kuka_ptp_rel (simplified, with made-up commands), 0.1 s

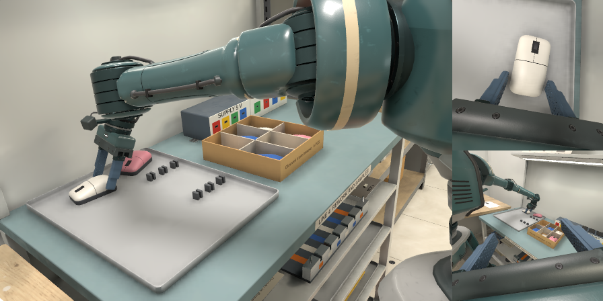R joints 6 43 25 118 -46 88 -69, 328 -240 323, 4 100 -7, 93 -1 38, 110. L joints 64 66 -79 57 -115 87 124, 403 652 32, -27 36 -89, 77 64 2, 64. Torso joints 446. Base. Camera -413 337 455, 91 2 -41, -1 -100 -7

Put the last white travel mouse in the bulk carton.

L: GRIP(60.2)
